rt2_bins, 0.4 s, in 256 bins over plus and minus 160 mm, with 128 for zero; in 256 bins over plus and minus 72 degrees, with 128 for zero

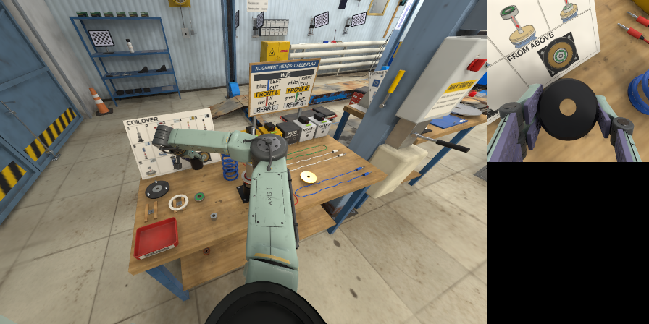R 750 428 121, 57 4 -82, 5 -100 -1, 56. Base. Head 17 41. Camera 237 25 623, 72 22 -66, 30 -96 0

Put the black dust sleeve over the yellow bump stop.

0 120 98 196 128 128 128 164 128 128 128 128 128
